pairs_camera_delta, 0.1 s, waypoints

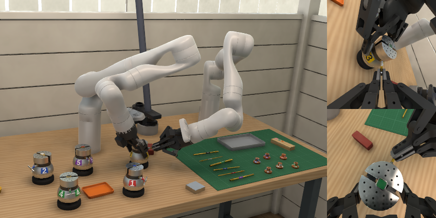R -103 164 1634, 28 72 64, 74 26 -62, 70. L -21 146 1653, -86 35 38, -18 -90 41, 4. Camera 747, 6 -95 -32

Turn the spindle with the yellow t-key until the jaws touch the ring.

R: position x=+0 y=+1 z=+0 rotation rx=-0.3 ry=-0.3 rz=-0.7 grip=-6 | L: position x=-2 y=-3 z=+2 rotation rx=-15.9 ry=+0.7 rz=-4.9 grip=-4
